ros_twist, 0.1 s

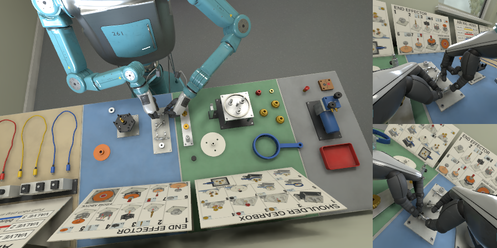R 428 47 862, 0 17 -98, 100 -3 0, 10, tips 15 29 124, 15 65 125, 6 43 74. L 426 88 850, -17 -71 -68, -97 23 0, 0, tips 15 -39 124, 17 -51 125, 6 -44 68. Base. Camera 817 157 1734, -33 1 -94, 17 98 -5

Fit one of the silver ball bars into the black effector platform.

right_twist: {linear: {x: -0.003, y: 0.009, z: -0.041}, angular: {x: 0.00, y: 0.00, z: 0.00}}
right_gripper: {position: 0.009}
right_thumb: {thumb_x: 0.000, thumb_y: 0.019, thumb_z: 0.000}
right_index: {index_x: 0.001, index_y: -0.020, index_z: -0.006}
right_middle: {middle_x: 0.000, middle_y: 0.000, middle_z: 0.000}
left_twist: {linear: {x: 0.002, y: -0.002, z: -0.022}, angular: {x: 0.00, y: 0.00, z: 0.00}}
left_gripper: {position: 0.000}
left_thumb: {thumb_x: 0.000, thumb_y: 0.000, thumb_z: 0.000}
left_index: {index_x: 0.000, index_y: 0.000, index_z: 0.000}
left_middle: {middle_x: 0.000, middle_y: 0.000, middle_z: 0.000}
cmd_vel: {linear: {x: 0.000, y: 0.000}, angular: {z: 0.00}}
